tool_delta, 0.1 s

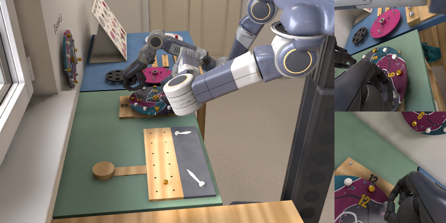R -138 720 1337, 9 100 0, -99 10 -4, 0, tips 16 40 105, 19 50 107, 6 45 64, -10 42 57, -22 41 52. L 31 719 1259, 5 100 -7, 51 -9 -86, 0, tips 16 -41 106, 19 -51 107, 7 -45 63, -10 -43 56, -22 -41 51. Base. Camera 760, 0 52 85, 100 1 0

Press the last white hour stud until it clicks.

R500500500t504517489i503486490m500501498r499501498l500501499 L500500500500500500501t503487492i502511492m500499497r500499498l500499498 B500500500
